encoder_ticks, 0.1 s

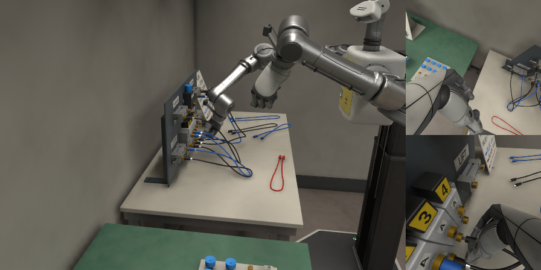R joints 89 24 -108 62 -102 59 -9, 757 -53 78, 49 37 -79, 1 -91 -42, 0, tips 18 38 122, 19 60 123, 7 49 67, -11 47 60. L joints 8 95 18 83 -69 101 -121, 458 504 463, -13 -74 -66, -60 -48 64, 13, tips 16 -31 122, 18 -71 123, 7 -47 80, -11 -43 71. Torso joints 743. Base. Camera 471 1555 759, 16 -91 -37, -99 -17 0
3066,2325,817,2749,882,2724,1942,0,18,38,122,19,60,123,7,49,67,-11,47,60,2141,3131,2250,2988,1264,3193,674,13,16,-31,122,18,-71,123,7,-47,80,-11,-43,71,743,0,0,2048

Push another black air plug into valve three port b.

3063,2321,818,2740,884,2724,1936,0,22,57,114,23,42,112,7,48,67,-11,47,59,2142,3131,2248,2988,1264,3192,674,12,17,-30,122,18,-71,123,7,-47,80,-11,-43,71,743,0,0,2048
